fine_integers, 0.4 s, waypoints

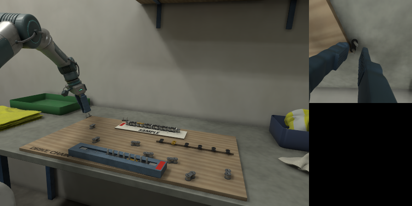R 780 29 44, 20 -26 -94, 68 73 -6, 24. Base. Camera -247 -481 345, 97 13 -22, 14 -99 5
78047,2909,4424,10363,26488,-2488,2400,0,0,0

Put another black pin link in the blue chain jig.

78073,2758,4523,10347,26492,-2469,2400,5,-1,0
